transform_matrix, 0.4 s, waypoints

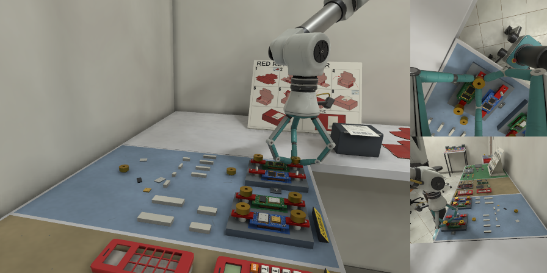R 226 -362 11, -1 0 -100, -4 100 0, 24, tips 0 -18 166, 16 10 167, -16 9 167. Base. Camera 308 315 298, 21 -93 -30, -97 -22 2
matrix: -0.999 -0.042 -0.007 0.226 -0.042 0.999 0.001 -0.362 0.007 0.002 -1.000 0.011; gripper: 0.024; thumb: 0.000 -0.018 0.166; index: 0.016 0.010 0.167; middle: -0.016 0.009 0.167
base: 0.000 0.000 0.000

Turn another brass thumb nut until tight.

matrix: -0.463 -0.887 0.000 0.225 -0.887 0.463 0.001 -0.361 -0.001 0.001 -1.000 0.013; gripper: 0.029; thumb: 0.000 -0.021 0.167; index: 0.018 0.011 0.167; middle: -0.018 0.011 0.167
